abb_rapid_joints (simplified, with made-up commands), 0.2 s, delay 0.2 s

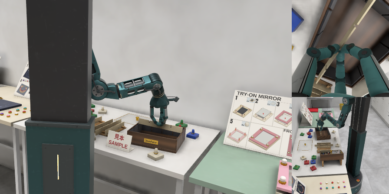R joints 78 11 95 33 -78 122, 224 -401 91, 1 -10 -100, -94 35 -5, 0, tips 0 -10 152, 7 4 152, -6 4 152. Torso joints 823. Base. Camera -1104 -286 538, 97 -3 -23, -1 -100 6
MoveAbsJ [78.2,11.2,94.6,33.4,-78.4,121.8], v10, fine, tool0;
g_MoveTo 0.0;
Set_thumb [0.0,-10.0,152.3];
Set_index [6.6,3.8,151.8];
Set_middle [-6.2,3.6,151.5];
Set_torso [823.1];
Set_base [0.0,0.0,0.0];

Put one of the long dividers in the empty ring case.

MoveAbsJ [77.8,9.8,95.3,32.4,-76.9,120.9], v30, fine, tool0;
g_MoveTo 3.0;
Set_thumb [0.0,8.9,141.3];
Set_index [-5.4,-11.2,141.8];
Set_middle [4.8,-10.4,142.5];
